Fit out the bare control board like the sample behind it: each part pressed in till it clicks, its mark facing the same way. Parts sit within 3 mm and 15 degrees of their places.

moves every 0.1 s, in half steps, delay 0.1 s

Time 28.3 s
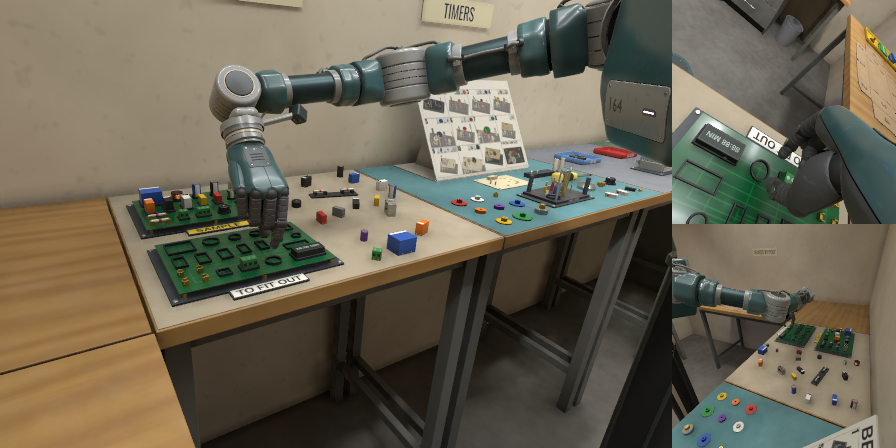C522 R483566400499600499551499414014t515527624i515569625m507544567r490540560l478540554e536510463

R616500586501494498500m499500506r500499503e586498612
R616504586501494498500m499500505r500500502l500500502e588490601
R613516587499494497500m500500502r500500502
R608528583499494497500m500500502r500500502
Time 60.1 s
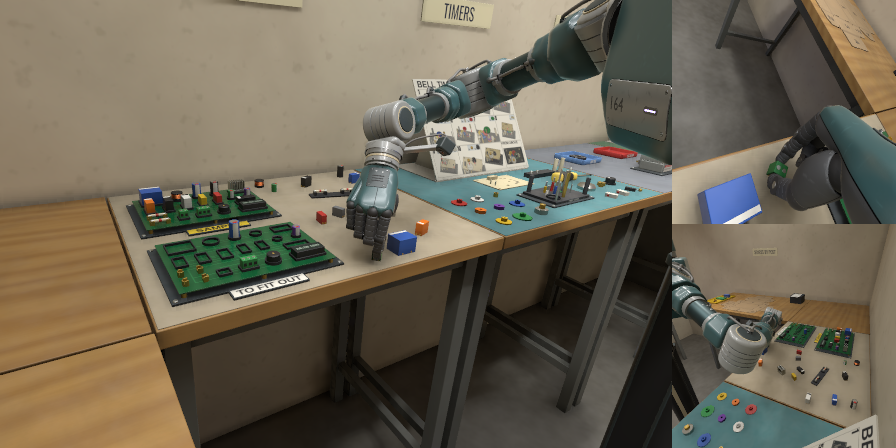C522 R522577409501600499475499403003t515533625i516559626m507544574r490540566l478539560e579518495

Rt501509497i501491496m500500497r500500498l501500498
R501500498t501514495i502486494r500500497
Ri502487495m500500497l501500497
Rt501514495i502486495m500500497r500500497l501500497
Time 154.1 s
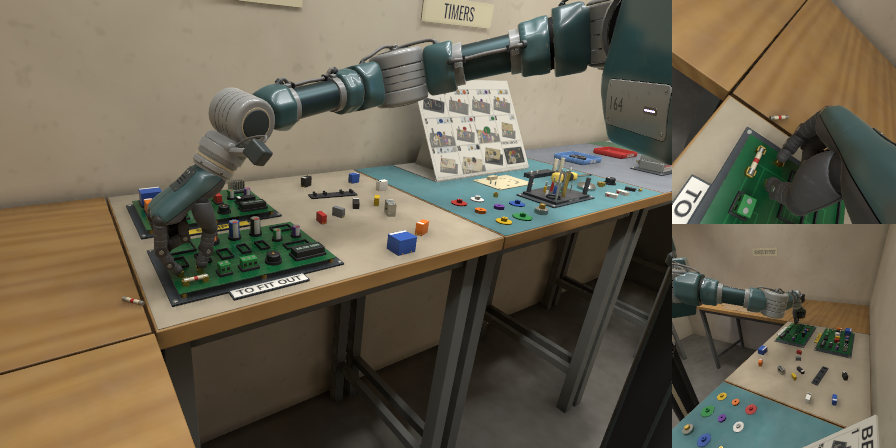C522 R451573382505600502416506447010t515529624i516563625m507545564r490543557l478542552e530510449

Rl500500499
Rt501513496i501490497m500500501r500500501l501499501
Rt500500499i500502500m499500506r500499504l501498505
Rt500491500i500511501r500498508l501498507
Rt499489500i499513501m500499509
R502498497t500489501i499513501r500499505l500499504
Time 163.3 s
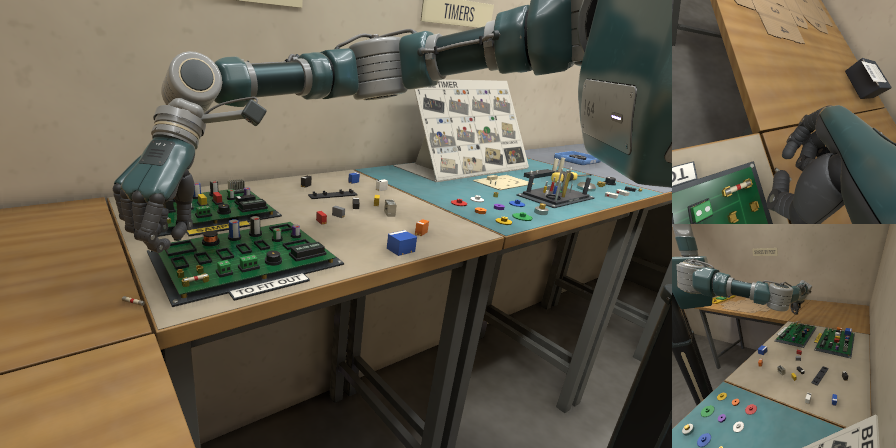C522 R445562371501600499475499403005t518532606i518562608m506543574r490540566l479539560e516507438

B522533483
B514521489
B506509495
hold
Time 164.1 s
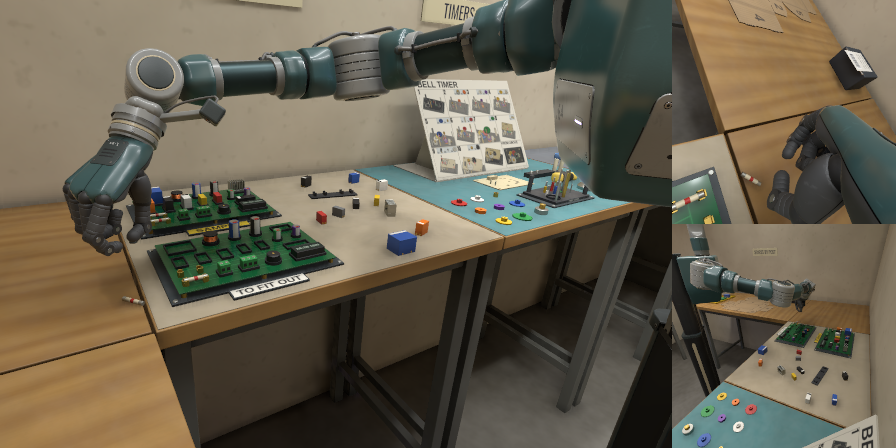C522 R436562368500600499471499404005t518532606i518562608m506543574r490540566l479539560e511507433

hold
hold
hold
R503518499
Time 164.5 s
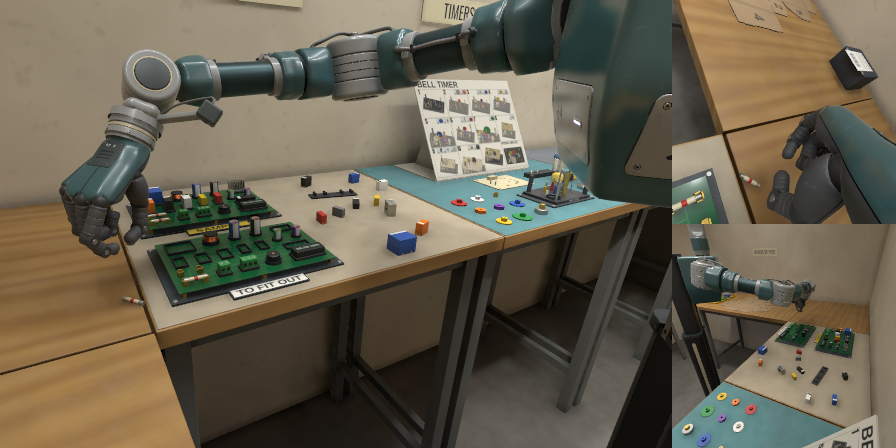C522 R436562367500600499471499404005t518532606i518562608m506543574r490540566l479539560e510507433

R502538501
R502558501
R501562498
R502558497
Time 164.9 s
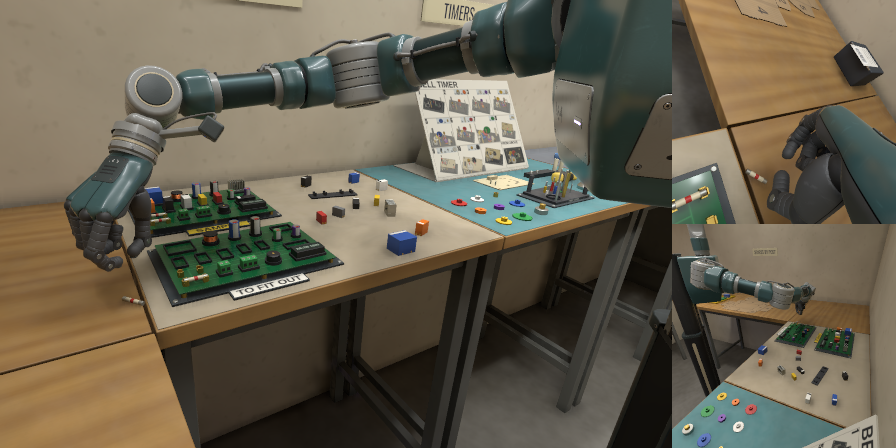C522 R436570368501600499471499404005t518532606i518562608m506543574r490540566l479539560e511512431

R502546497502500501500
R501530498
R501516498
R501506498
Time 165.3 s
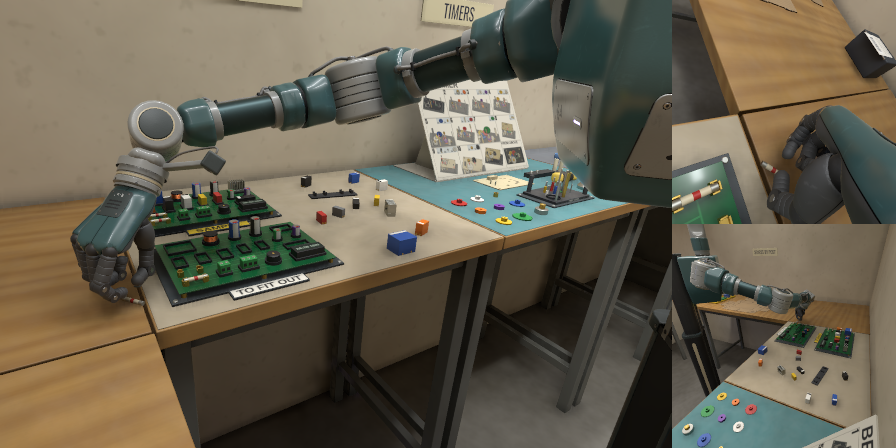C522 R435579368500600499471499404005t518532606i518562608m506543574r490540566l479539560e511516429

R502502497
hold
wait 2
R501502498
R501506498
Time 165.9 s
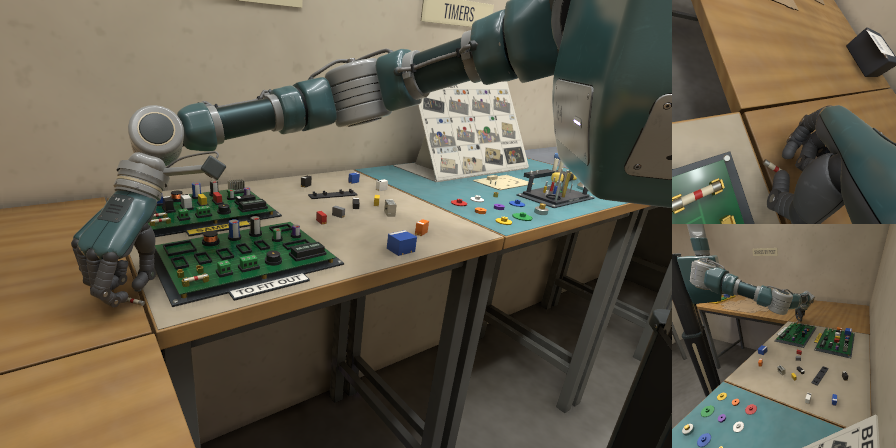C522 R435580368500600499471499404005t518532606i518562608m506543574r490540566l479539560e511516429

R501510498
R503508499500502500500
R503504499
hold
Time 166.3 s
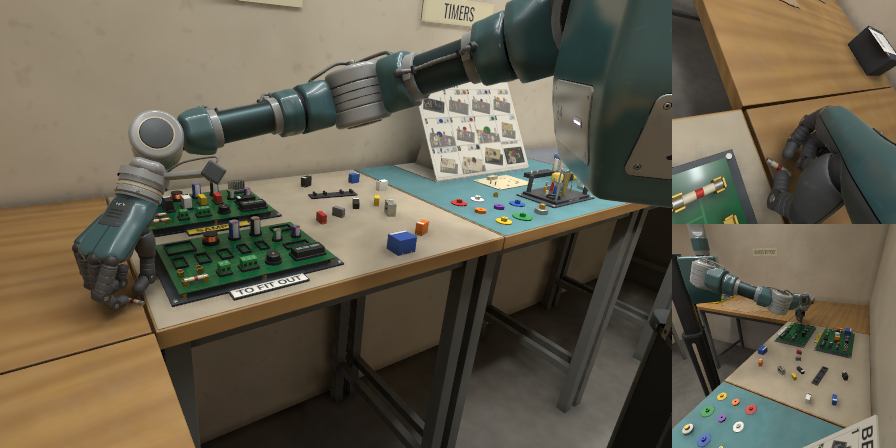C522 R436582368500600499470499405005t518532606i518562608m506543574r490540566l479539560e511517429

R502500497
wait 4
R501500498
hold
R501502498
R502502497
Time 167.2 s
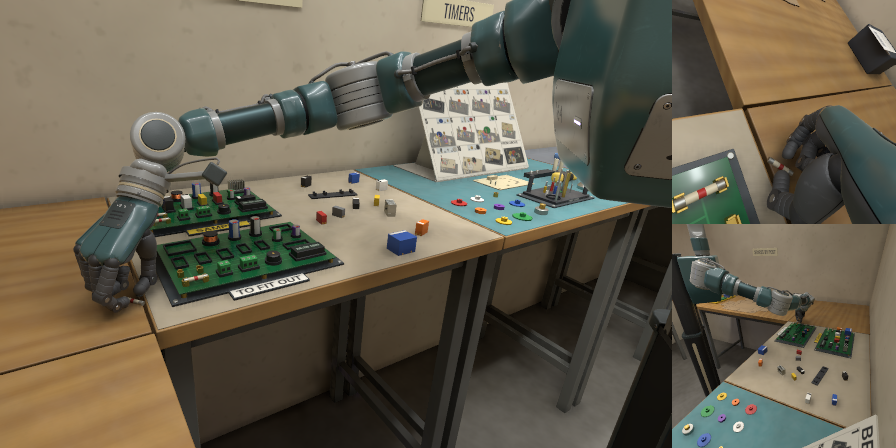C522 R436582368500600499470499405005t518532606i518562608m506543574r490540566l479539560e511517428

R502502497
R502502497
R501502498
hold
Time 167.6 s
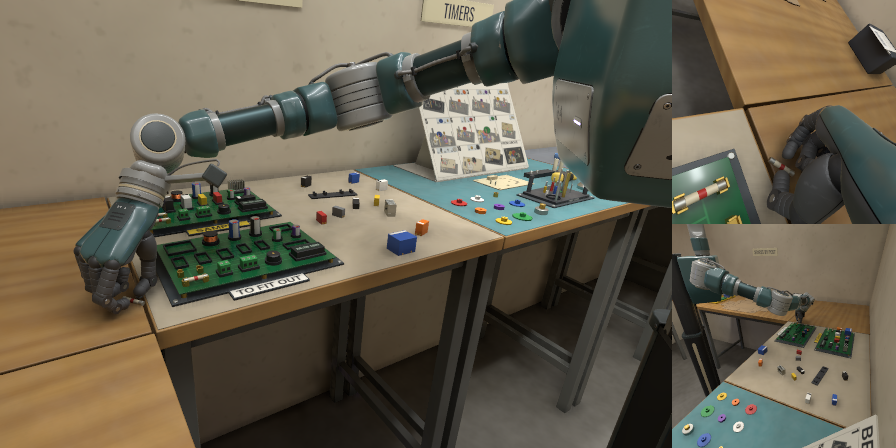C522 R436583368500600499470499405005t518532606i518562608m506543574r490540566l479539560e511518428

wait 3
R502500497
R502502497
hold
R501502498
Ri499501500
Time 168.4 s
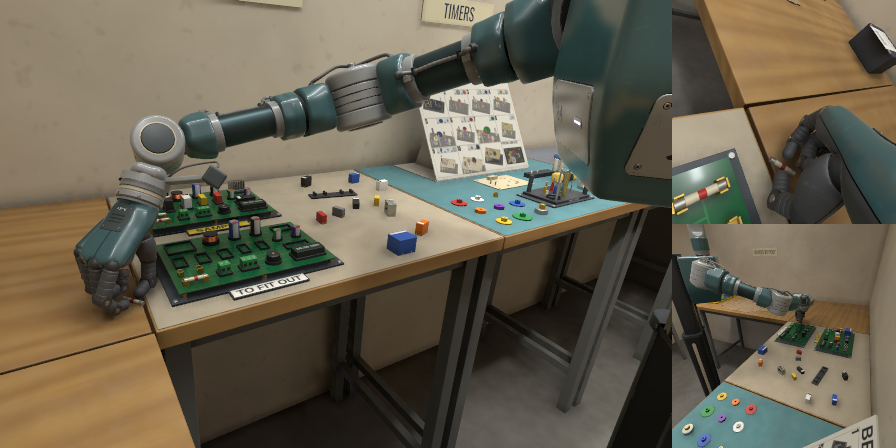C522 R436583368500600499470499405005t518532606i518561608m506543574r490540566l479539560e511518428

R503502499
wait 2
Rt500502500i500498500
Rt500505500i500496500
R501502498
Ri500496500
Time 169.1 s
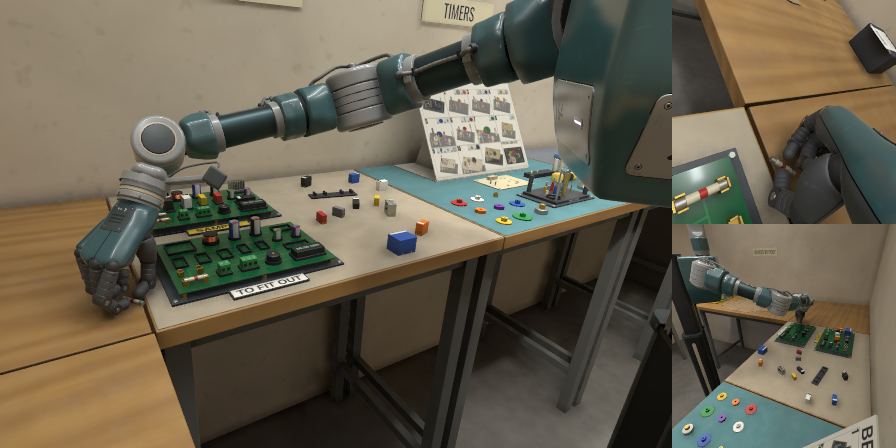C522 R436583368500600499470499405000t517536606i518559607m506543574r490540566l479539560e512518428

Ri500496501
Ri500496501
Rt500501500i500496501
Rt500502500i501495500
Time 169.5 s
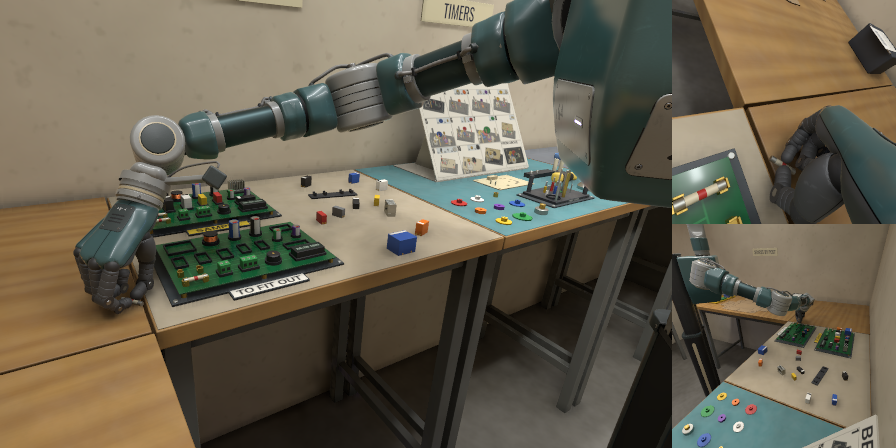C522 R435583368500600499470499405000t517538606i519556608m506543574r490540566l479539560e511518428

Rt500503500i500499500
R503502499t500501499i500499499r500500499l500500499
Rt500503498i500497498m500500497r500500497l501500497
hold
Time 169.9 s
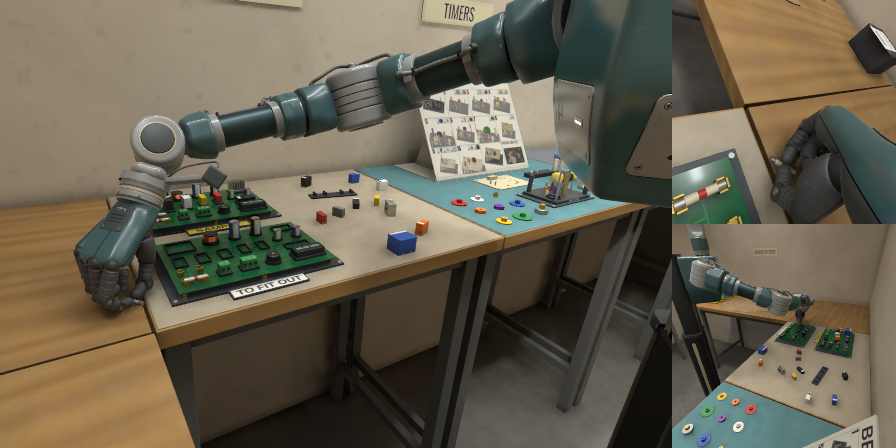C522 R436583368500600499470499405000t517538606i519555608m506543574r490540565l479539559e511518428

Ri501496498m500500497r500500497
Rm500500497r500500497l501500497
Rm500500497r500500497
Rm500500497r500500497
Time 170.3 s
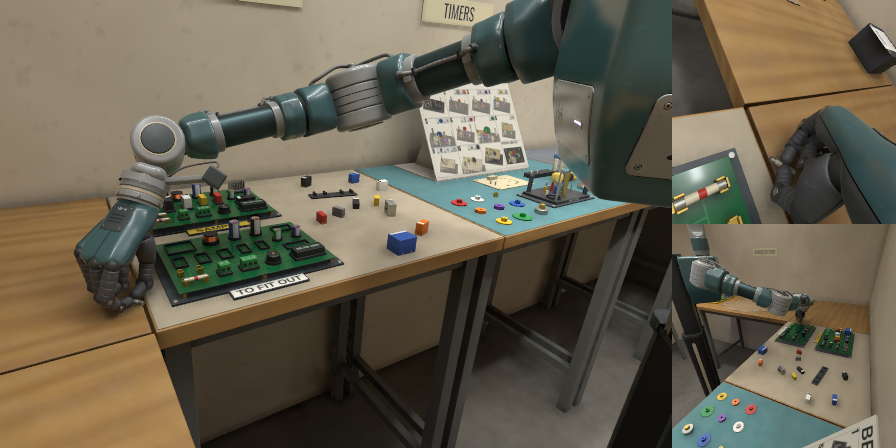C522 R435583368500600499470499405000t517538606i519555608m506543569r490540561l479539555e511518428

Rm500500497r500500497l500501498
hold
Rm500500497r500501498
Rm500501498l500501499
hold
Rt501503499m500501499r499501499l500501499
hold
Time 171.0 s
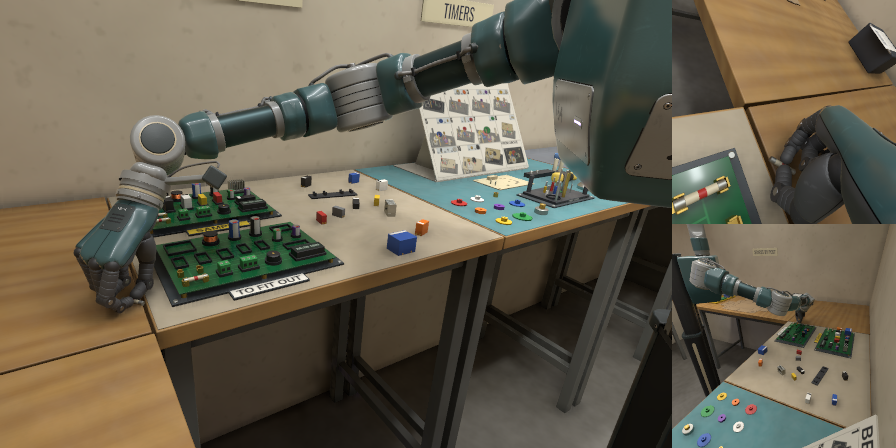C522 R435583368500600499470499405000t517538606i519555608m506544565r491541558l479541553e511518428

hold
R501492498
R503486499
R502480497
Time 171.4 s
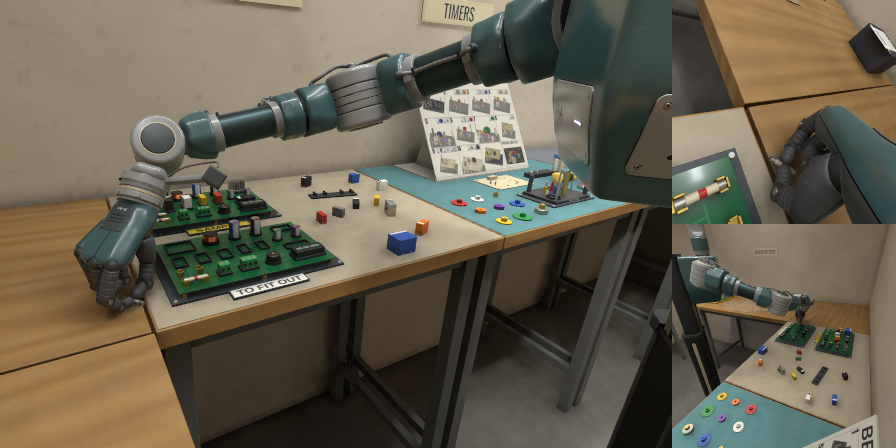C522 R436582368500600499470499405000t518538606i519555608m506545564r490541558l479541552e512517429

R502480497
R501478496
R501480498
R501486498
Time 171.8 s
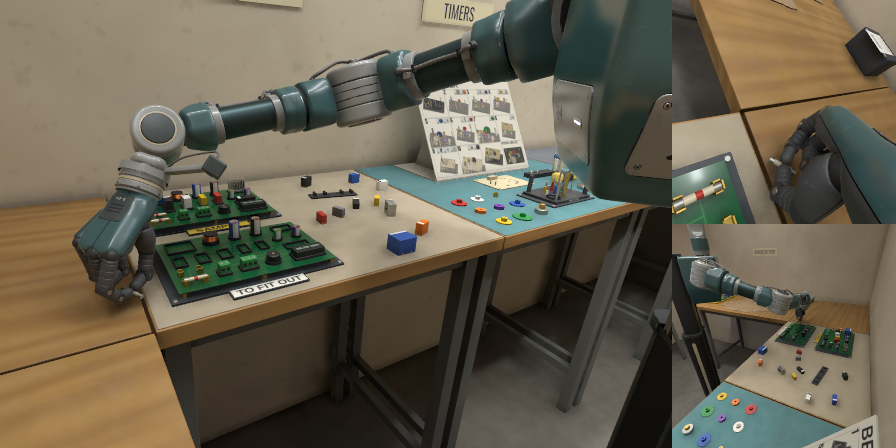C522 R436578368500600499470499405000t518538606i519555608m506545564r490541558l479541552e511516429

hold
hold
hold
R506480502499488497500
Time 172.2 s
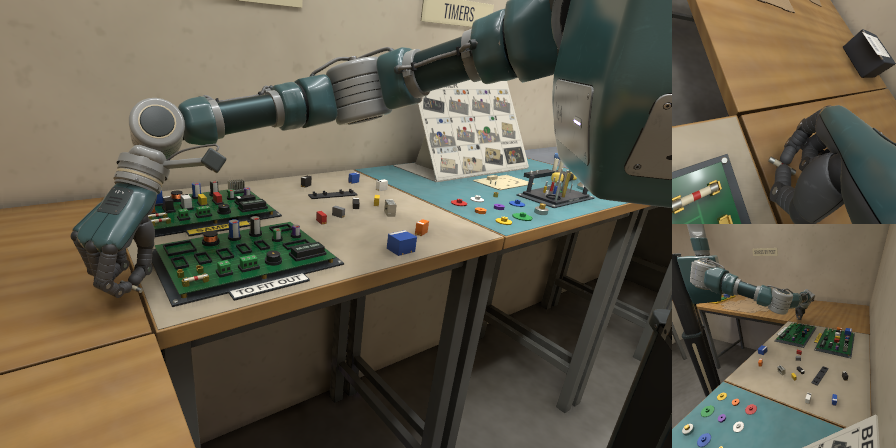C522 R436577368500600499470499405000t518538606i519555608m506545564r490541558l479541552e511515430

R515462510499470494500
R532464527500444490500
R548484543500422486500
R557498551502408482500e467484456
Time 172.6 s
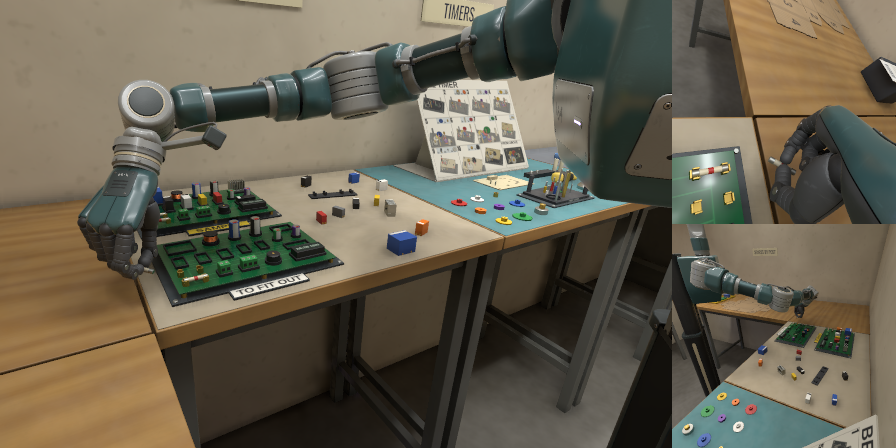C522 R441572373506600500504500400000t518538606i519555608m506545564r490541558l479541552e509513427

R557502548504408481500e466482448
R544512535505428486500e468490451
R528522519504454491500
R514520507503478495500
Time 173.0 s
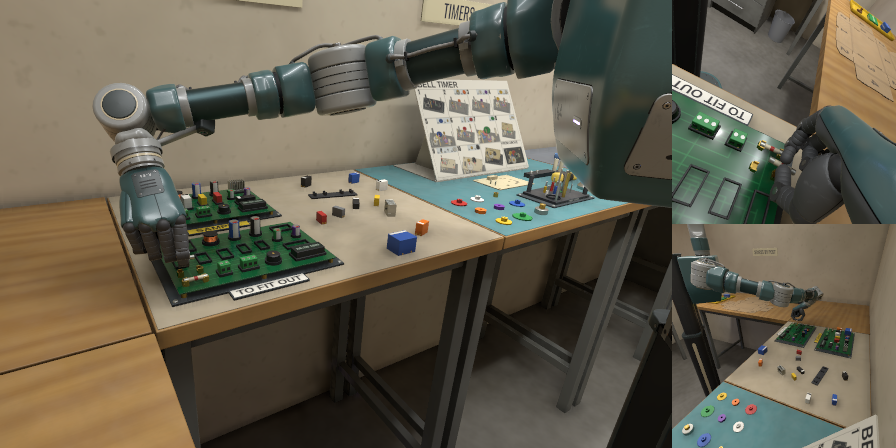C522 R450574381513599507552499414000t518538606i519555608m506545564r490541558l479541552e504511419

R507508500502492497500
hold
R501500498
hold
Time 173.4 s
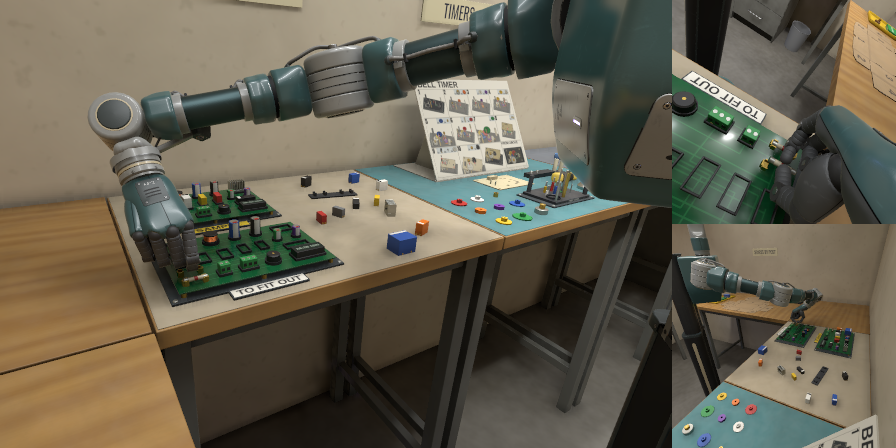C522 R450575382514599508555499416000t518538606i519555608m506545564r490541558l479541552e503512418

hold
R502502497501498498500
R501506498502496497500
R502508497
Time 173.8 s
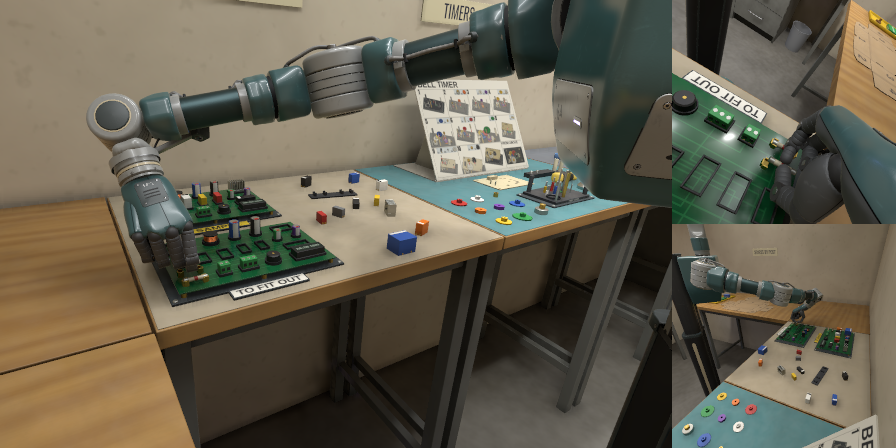C522 R450576382515598509556499417000t518538606i519555608m506545564r490541558l479541552e502512416

R503508499
hold
hold
R502500497
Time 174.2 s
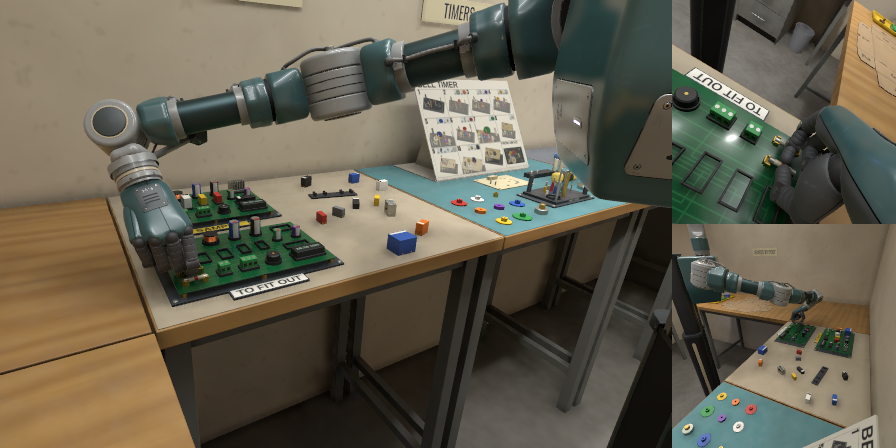C522 R450577382516598509556499417000t518538606i519554608m506545564r490541558l479541552e502512415

hold
hold
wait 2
R503500495
hold
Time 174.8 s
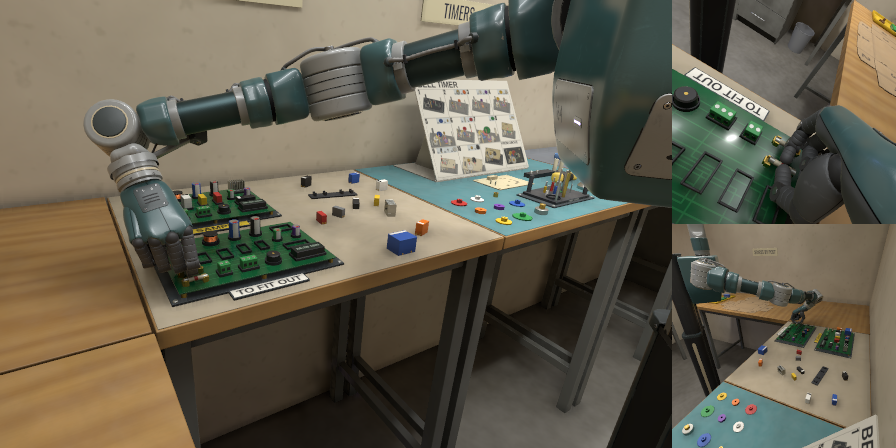C522 R450577382516598509556499417000t518538606i519554607m506545564r490541558l479541552e502512415

hold
hold
R504498498
R504498501
hold
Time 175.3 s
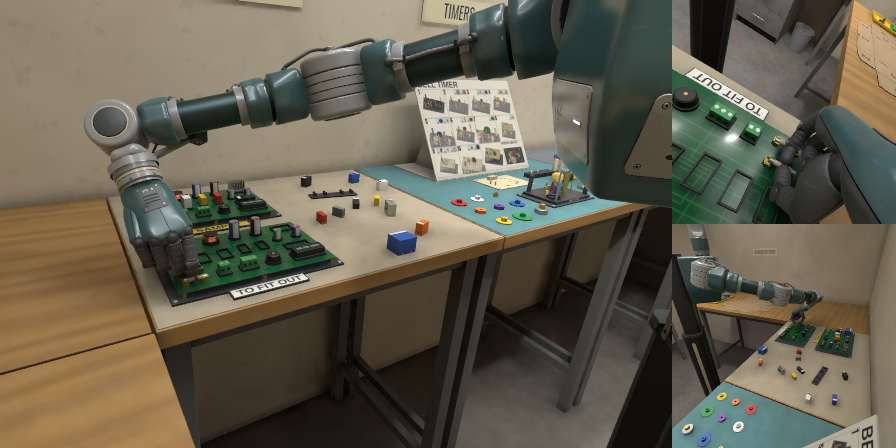C522 R450577382516598509556499417000t518538606i519554607m506545564r490541558l479541552e502512415

hold
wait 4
R503498499
hold
hold
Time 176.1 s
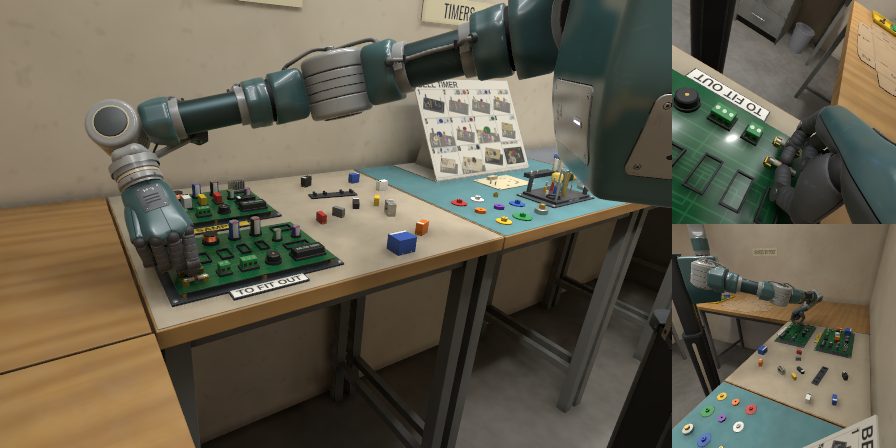C522 R451577382516598509556499417000t518538606i519554608m506545564r490541558l479541552e502512416

hold
Rt500503498i500498499r500501500
Rt500501500i500499500
Rt500499500i500501500r500499500
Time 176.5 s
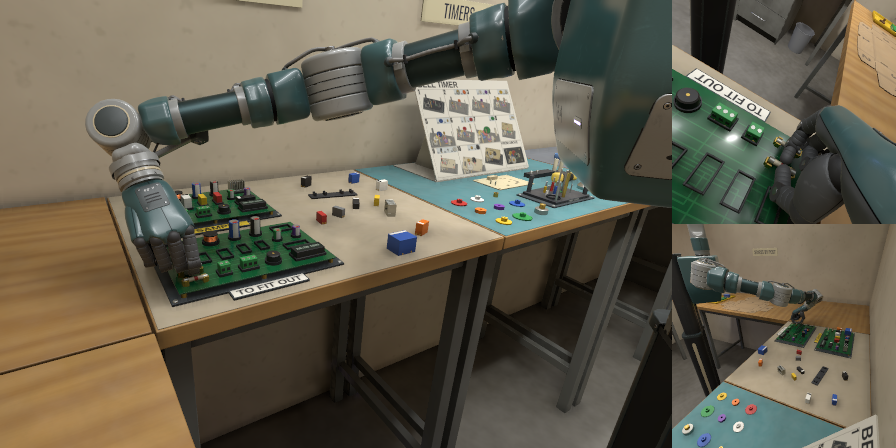C522 R451577382516598509556499417000t518538606i519554608m506545564r490542558l479541552e502512416

Rt500498500i500501500r500499500
Rt500497500i500502500
Rt500497500i500503500
Rt500495500i499506500m500500502r500500501l500500501
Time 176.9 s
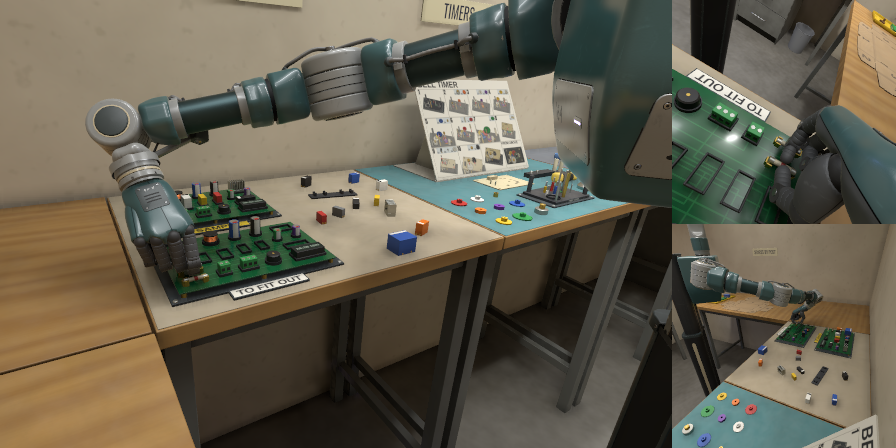C522 R451577382516598509556499417000t518536606i519556608m506545564r490541558l479541552e502512416

Rm500499505r500500502
Rm500499507r500499506l501497503
Rm500499507l501497504
hold
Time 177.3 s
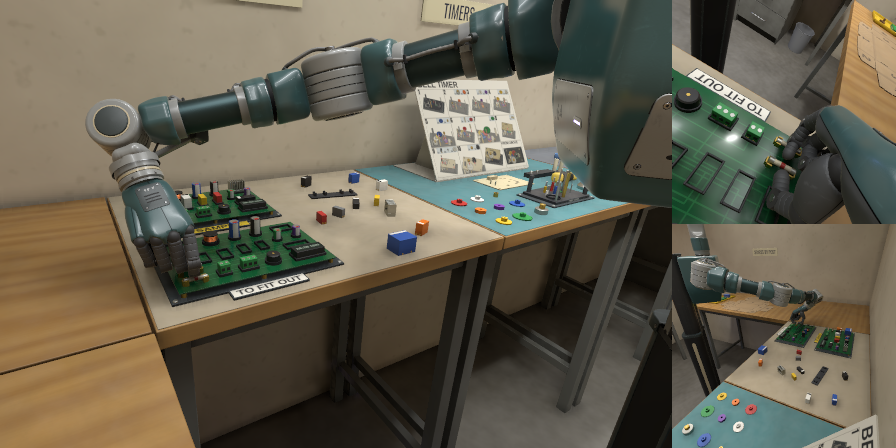C522 R451577382516598509556499417005t518532606i518562608m506543570r490540561l479539554e502512416

Rr500500502
Rm500500502r500500502l500500502
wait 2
Rr500500501l500501501
R502498497
R502494497l500501501
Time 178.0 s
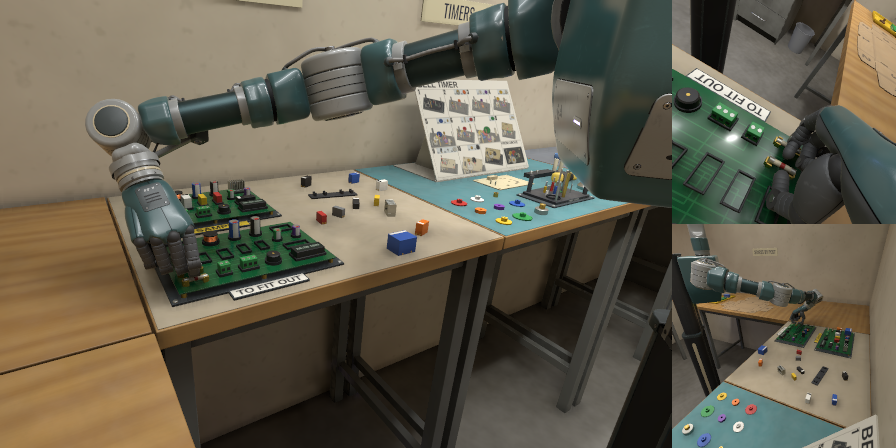C522 R451577382516598509556499417005t518532606i518562608m506543574r490540566l479539559e502512416

R502488497
R501480498
R503474499499500502500
R504468501494500508500
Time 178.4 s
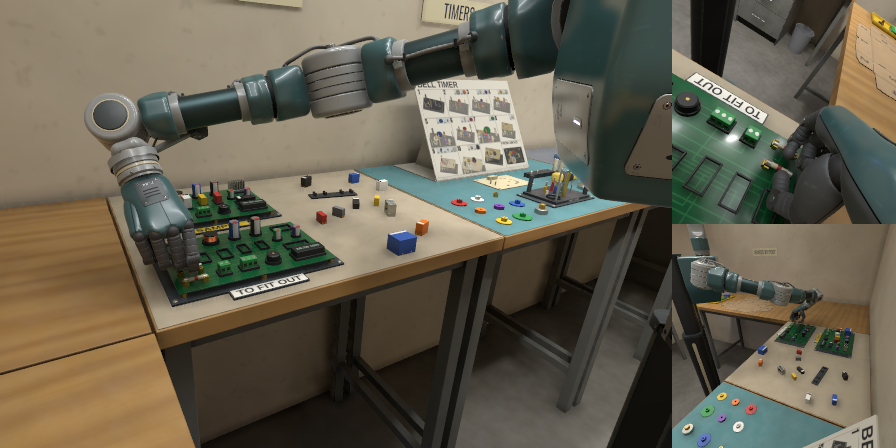C522 R451574382515598509556499417005t518532606i518562608m506543574r490540566l478539559e503511417

R507466500490500518500
R507462500487500523500
R507464500487500523500
R506476499491500513500
